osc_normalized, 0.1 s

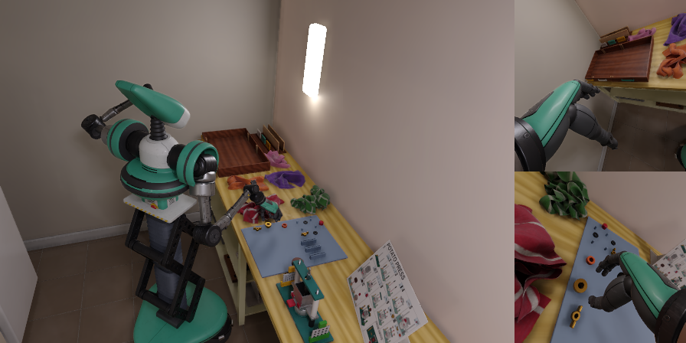R 328 -395 900, 0 0 -100, 56 -83 0, 51, tips 15 14 125, 24 80 126, 7 80 125, -10 40 66, -21 39 60. L 394 314 1250, 0 0 -100, -100 0 0, 96, tips 15 12 123, 21 -106 124, 4 -106 125, -13 -107 122, -28 -104 102. Base. Camera -960 -1011 2044, 75 41 -52, 50 -86 4

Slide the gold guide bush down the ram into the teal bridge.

[0.024, 0.027, -0.051, 0.000, 0.000, 0.000, -0.05, 0.000, 0.000, 0.000, 0.000, 0.000, 0.000, 0.000, 0.000, 0.000, 0.000, 0.000, 0.000, 0.000, 0.000, 0.000, 0.000, 0.000, 0.000, 0.000, 0.000, 0.000, -1.00, 0.000, 0.000, 0.000, 0.000, 0.000, 0.000, 0.000, 0.000, 0.000, 0.000, 0.000, 0.000, 0.000, 0.000, 0.000, 0.000, 0.000, 0.000]
